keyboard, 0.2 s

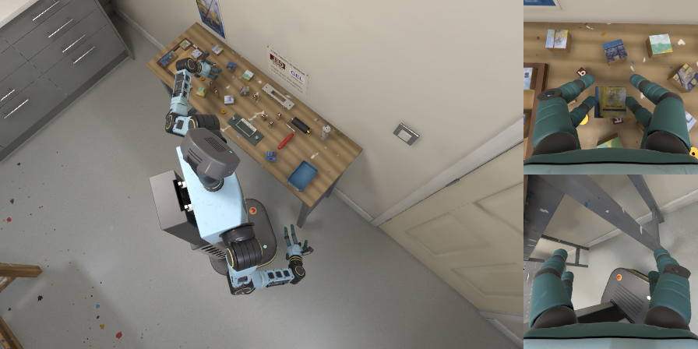R 87 1633 225, 6 54 84, 54 69 -48, 112, tips 19 -66 131, 19 66 131, -19 66 131, -19 -66 131. L -323 1415 1058, 43 78 46, 73 0 -68, 46, tips 19 33 131, 19 -30 130, -19 -30 132, -19 29 131. Base. Camera 2324, -5 95 32, 100 5 0

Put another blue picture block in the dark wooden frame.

R> w1 L> f1 w1 x1 B -23 46 0.1
